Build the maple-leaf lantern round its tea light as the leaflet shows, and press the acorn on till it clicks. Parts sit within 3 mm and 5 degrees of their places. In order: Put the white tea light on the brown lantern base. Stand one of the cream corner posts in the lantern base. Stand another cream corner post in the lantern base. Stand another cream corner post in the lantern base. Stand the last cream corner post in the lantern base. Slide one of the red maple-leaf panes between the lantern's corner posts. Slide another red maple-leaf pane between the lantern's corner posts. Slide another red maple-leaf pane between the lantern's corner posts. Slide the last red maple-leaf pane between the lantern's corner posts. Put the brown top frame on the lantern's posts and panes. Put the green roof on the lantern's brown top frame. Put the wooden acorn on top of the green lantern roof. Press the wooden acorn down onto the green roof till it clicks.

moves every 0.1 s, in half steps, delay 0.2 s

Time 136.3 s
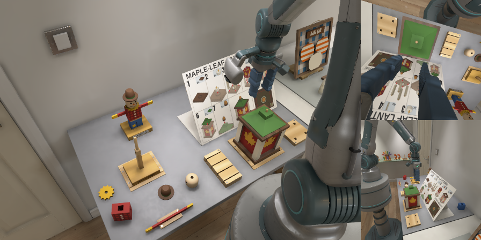C547 R558649422500600500411500454043e565522349

R422466598502510502500
R422468598502510502500
R423472599502510502500
R423482601502510502500
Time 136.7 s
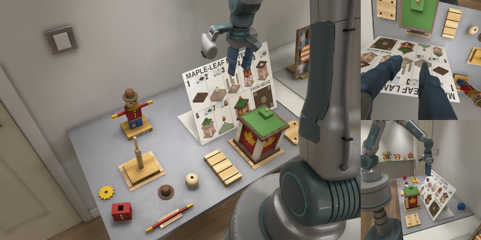C547 R542642443500600500408500461043e558529362

R423492599500510502500
R427500593500508502500
R433508581502508500500
R451530564
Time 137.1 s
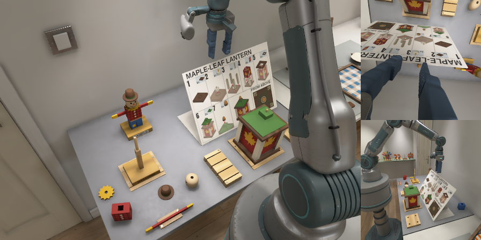C547 R527641464500600499405500467043e550542377

R462558548502504502500
R471590540502504502500
R470608538502504502500
R472620534502504502500
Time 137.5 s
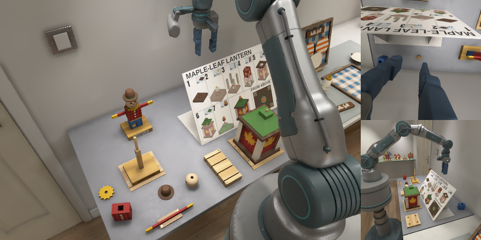C547 R518652476500600499404500471043e544557389

R477624529
R485626519
R490622512
R495606505502502500500
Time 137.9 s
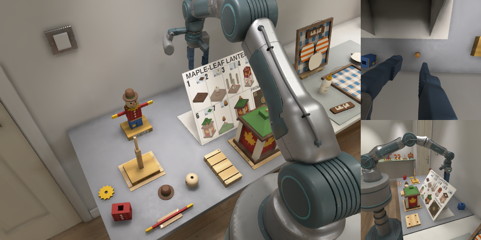C547 R513674482500600499404500473043e540571396

R498586502
R500558500
R500536498
R500514498
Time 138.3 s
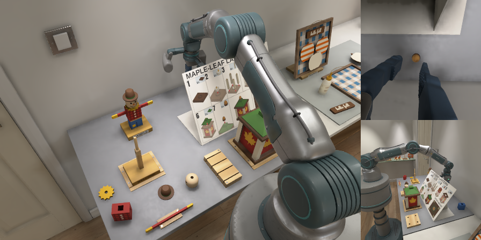C547 R512695483500600499403500474043e538586401

hold
hold
hold
hold
hold
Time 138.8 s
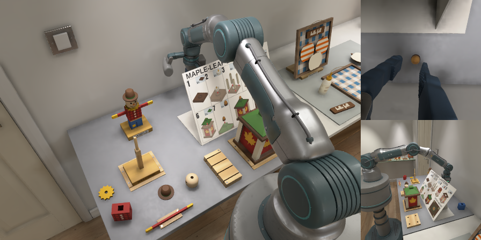C547 R512699483500600500403500474043e538590402

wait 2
R499520496
R497542496
R497556496
R500548498
R503538495
R504528497
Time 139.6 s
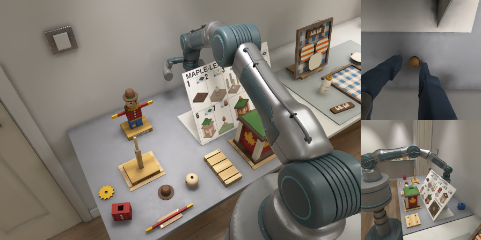C547 R511706483500600500403500474043e537595403

R504518497
R504510499
R502502498
hold
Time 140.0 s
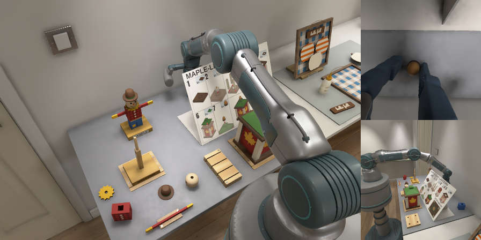C547 R512713483500600500403500474043e537600404

hold
R502502498500500500483
hold
hold
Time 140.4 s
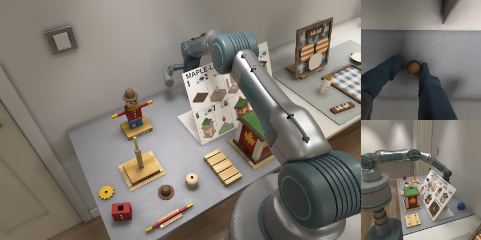C547 R512713483500600500403500474043e537601404

hold
hold
hold
R501502496502498500493
hold
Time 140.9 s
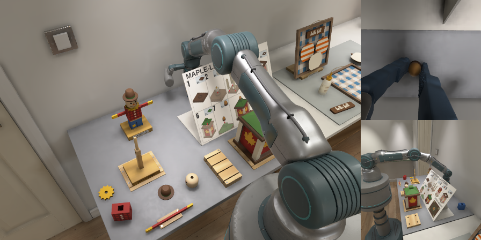C547 R512713484500600500403500474027e537601404

hold
hold
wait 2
R501484496
R501460496
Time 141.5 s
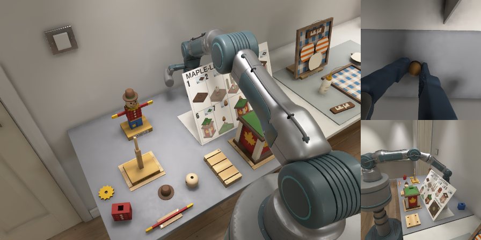C547 R512713484500600500404500473027e537601404

R501422496
R501396494
R503376493
R504370491
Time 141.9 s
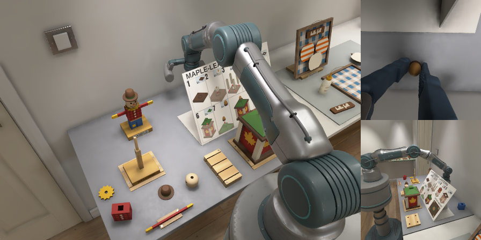C547 R513700483500600501404500473027e538590402

R508368486
R511370482
R516370475
R522374465
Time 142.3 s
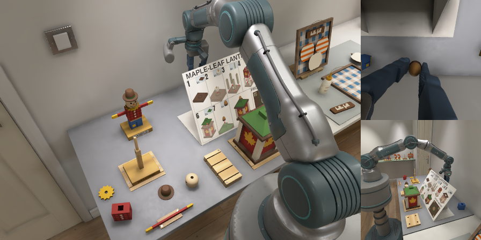C547 R514674482500600501404500473027e541572396

R529380458
R533390455
R534408453
R538432450
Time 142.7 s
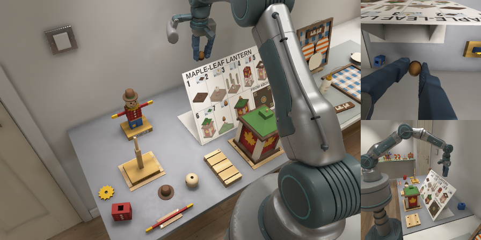C547 R519650474500600501404500473027e545554386

R551462434
R564484417
R575498401
R581504398
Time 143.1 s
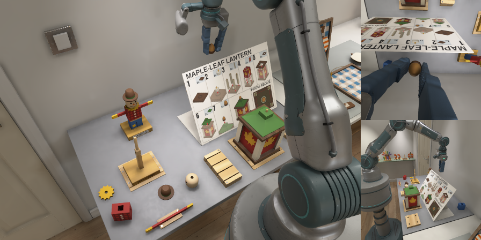C547 R528641464500600501404500473027e550544378

R581512396
R579520398
R577528401
R577532401
